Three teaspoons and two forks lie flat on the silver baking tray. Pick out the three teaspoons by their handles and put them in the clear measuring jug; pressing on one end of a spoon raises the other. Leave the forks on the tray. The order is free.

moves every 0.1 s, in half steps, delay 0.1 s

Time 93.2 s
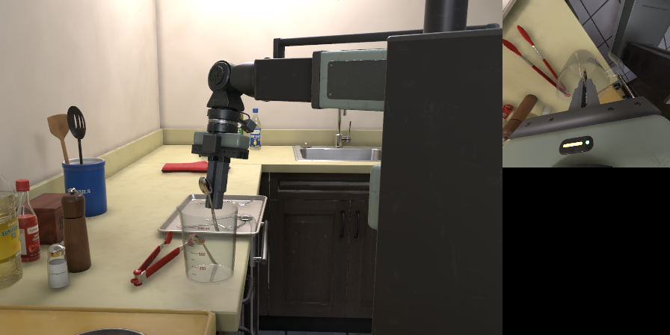C510 R482561479489597480587500451005e509496476

R500556500e500544500
R500556500e502544499
R500552500e502544499
R500546500e503544503
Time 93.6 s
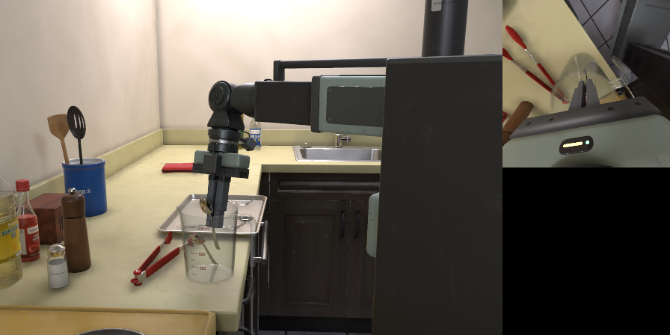C510 R482571479489597480587500451005e509506476

R500532500e504534505
hold
hold
hold
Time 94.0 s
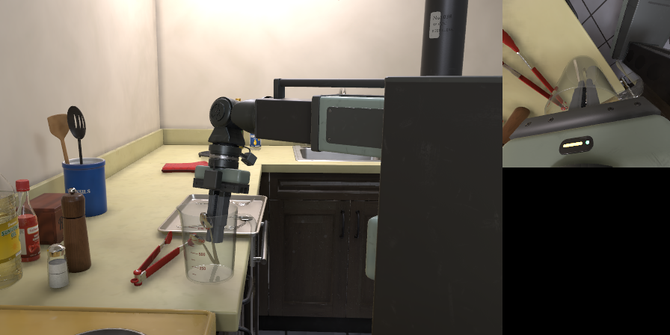C510 R482578479488597479587500451005e509513477

hold
hold
R500500500500500500511
hold
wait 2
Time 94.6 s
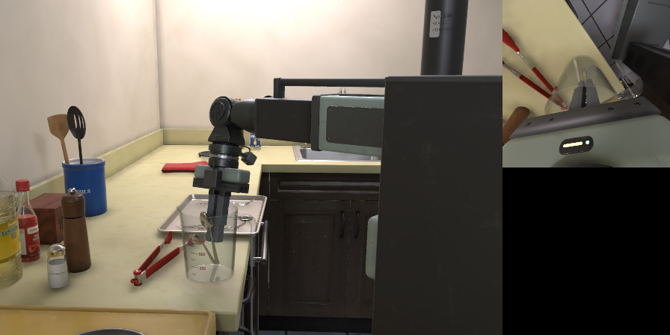C510 R482577478488597479587500451010e509512477

hold
hold
R499496498495500504500
R493488492484500510500
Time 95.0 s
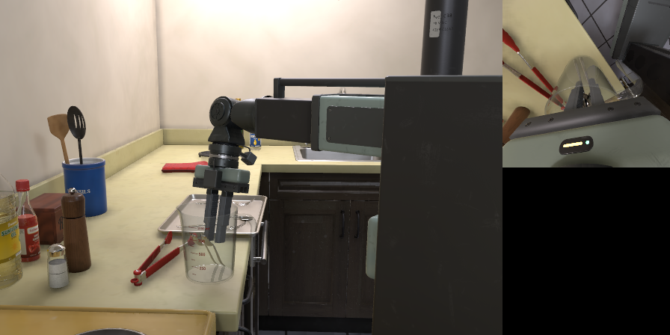C510 R482577478488597479587500451016e509512477

R490476491472500516500
R492458494461500522500
R498442501454500527500
R505428507450500528500
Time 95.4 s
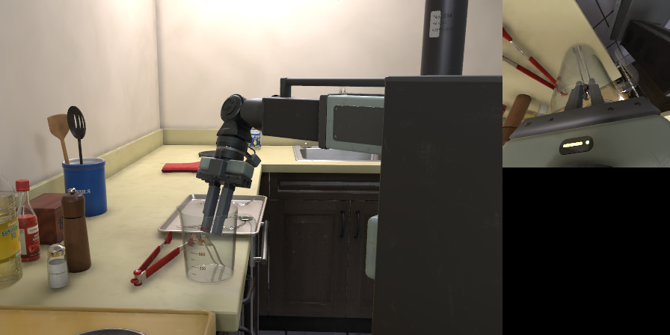C510 R481571477476587457587500451016e513512486

R505414507450500528510
R503404501450500528500
R500418517466496531500
R499454551494496536500
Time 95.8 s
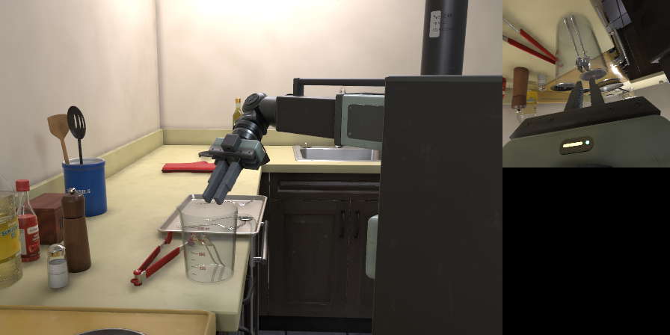C510 R481553478460561431587501451016e522512503

R497482569516494541500
R490494563528490543500
R485498554533488541500
R486500550535488541500
